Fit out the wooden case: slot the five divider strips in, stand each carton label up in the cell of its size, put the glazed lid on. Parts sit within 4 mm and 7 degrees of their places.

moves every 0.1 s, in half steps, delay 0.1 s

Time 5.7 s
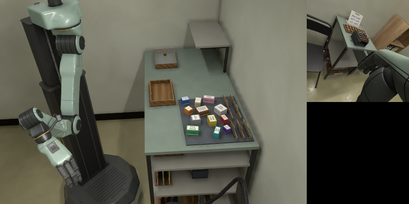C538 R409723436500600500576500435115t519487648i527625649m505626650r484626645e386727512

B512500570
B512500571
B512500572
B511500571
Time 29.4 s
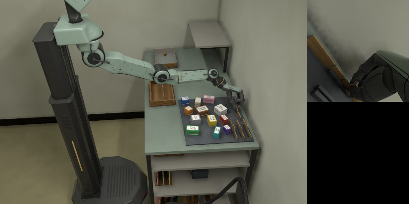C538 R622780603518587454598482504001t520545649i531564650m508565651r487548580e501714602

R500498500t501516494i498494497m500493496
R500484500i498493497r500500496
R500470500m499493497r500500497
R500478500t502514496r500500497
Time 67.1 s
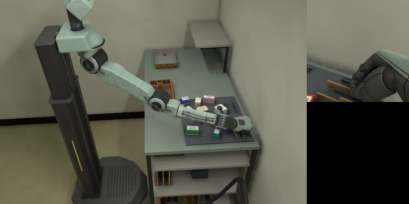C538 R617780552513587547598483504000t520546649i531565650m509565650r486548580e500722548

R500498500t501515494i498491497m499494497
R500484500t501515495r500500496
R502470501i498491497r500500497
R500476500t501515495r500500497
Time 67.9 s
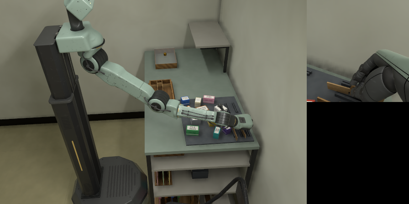C538 R617776552513587547598483504000t519547649i531563650m508565649r486549572e499724548

R499494502r500501497
R499486502e501486498
R500478500e503472499
R500468500r500502499e503464499
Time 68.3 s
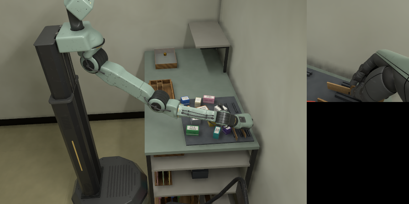C538 R617773552513587547598483504000t519547649i531563650m508565649r486550568e499721548

R498462499e501460498
R500454500e501456498
R500448500e500458500
R500446500e500460500
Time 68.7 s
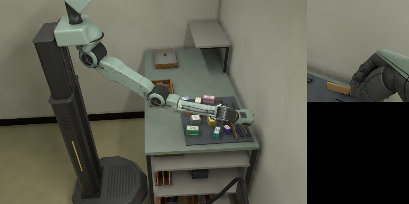C538 R617764552513587547598483504000t519547649i531563650m508565649r486552568e499712548

R499454502e500460500
R500456500e500458500
R500456500e501456498
R500456500e501456498
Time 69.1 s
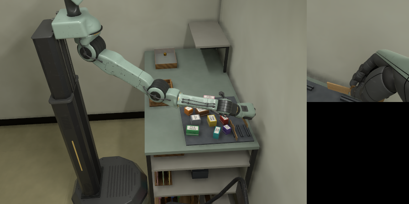C538 R617753552513587547598483504000t519547649i531563650m508565649r486552568e499702548

R500456500e501456498
R500460500e501456498
R500460500e501456498
R500458500e500458500
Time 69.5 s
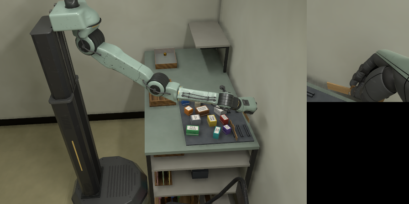C538 R617744552513587547598483504000t519547649i531563650m508565649r486552568e499693548

R500458500e500458500
R497458501i498491496m500495498e500458500
R499454502e500458500
R500456500e501456498
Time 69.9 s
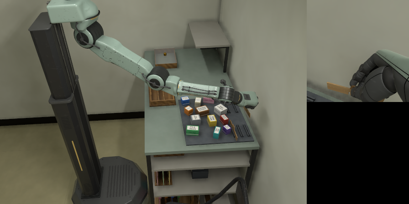C538 R617736552513587547598483504000t519547649i531563650m508565649r486552568e499686548

R500458500e501454498
R500458500e501456498
R500456500e501456498
R500456500e501456498
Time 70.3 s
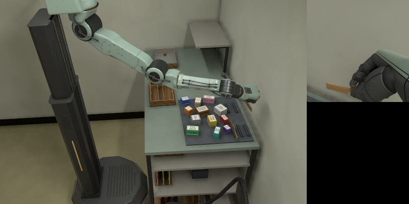C538 R617725552513587547598483504000t519547649i531563650m508565649r486552568e499673548

R500456500e501456498
R500456500e501458498
R500460500e501458498
R498468499e501456498
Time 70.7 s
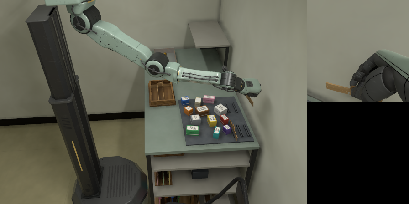C538 R617716552513587547598483504000t519547649i531563650m508565649r486552568e499666548

R500478500t503516494e501462498
R499488502e501480498
R499496502e500496500
Re501502498
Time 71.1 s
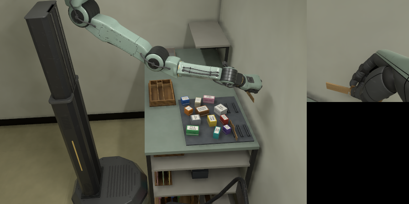C538 R617711552513587547598483504000t520547649i531563650m508565649r486552568e499659548

hold
hold
hold
R488504508500504500500
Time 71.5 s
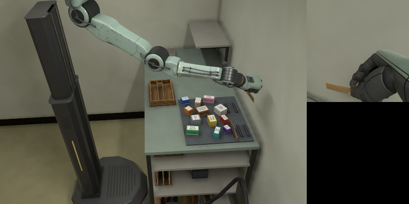C538 R617711552513587547598483504000t520547649i531563650m508565649r486552568e499659548

R478508519500508500500
R471512525502508501500
R469512527502510501500
R462518533500514500500
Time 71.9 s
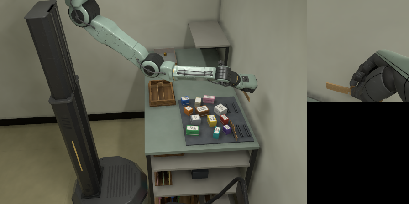C538 R611713557516587547598483497000t520547649i531563650m508565649r486552568e491674553

R458520538500516500500
R454520538502516501500
R446522546501518503500
R437528553501522503500
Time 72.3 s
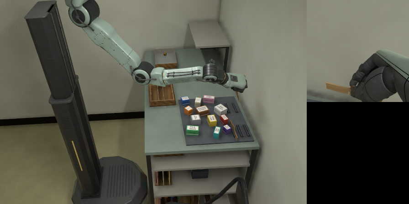C538 R603717564521587545598483486000t520547648i531563650m508565649r486552568e480686560

R430532561502526501500
R423534567502528501500
R420534570501528503500
R418536569501528503500
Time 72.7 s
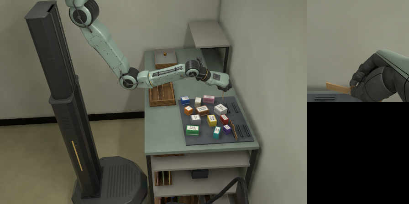C538 R585725580530587539592484463000t520547648i531563650m508565649r486552568e456703574

R420538570501530503500
R420538570501530503500
R420536570502528501500
R420538570502528501500
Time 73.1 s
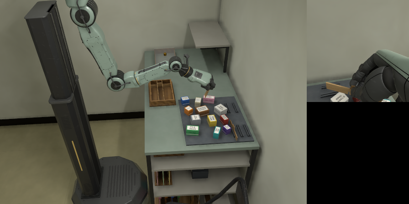C538 R570732593537587533582485445000t520547648i531563650m508565649r486552568e440708579

R420538570501530503500
R422538571501530503500
R422538571501530503500
R422540571501530503500
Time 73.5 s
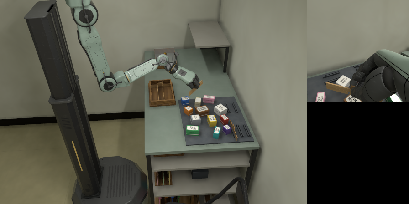C538 R552740608544586524567486428000t520547648i531563650m508565649r486552568e426711582

R419538572501528503500
R419538572501528503500
R421540573503530503500
R421540573503530503500
